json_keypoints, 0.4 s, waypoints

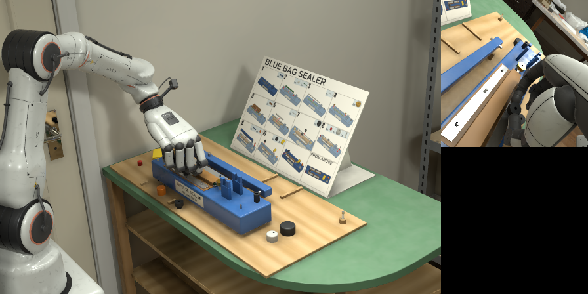R 548 99 80, 0 -2 -100, 14 -99 2, 6, tips 20 46 154, 29 85 157, 9 63 99, -14 58 89, -31 58 80. Base. Camera -321 -1293 960, 52 73 -44, 80 -60 -5
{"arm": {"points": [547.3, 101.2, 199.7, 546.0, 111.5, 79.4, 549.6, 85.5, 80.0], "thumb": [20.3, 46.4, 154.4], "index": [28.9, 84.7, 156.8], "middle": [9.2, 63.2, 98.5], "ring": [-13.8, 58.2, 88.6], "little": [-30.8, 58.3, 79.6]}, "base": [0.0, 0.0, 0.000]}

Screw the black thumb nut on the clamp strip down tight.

{"arm": {"points": [548.1, 101.7, 199.9, 546.3, 115.2, 79.6, 550.9, 82.7, 80.3], "thumb": [24.4, 40.9, 154.4], "index": [25.4, 90.2, 156.5], "middle": [9.2, 63.2, 98.6], "ring": [-13.8, 58.2, 87.9], "little": [-30.5, 58.3, 79.6]}, "base": [-0.1, -0.2, 0.000]}
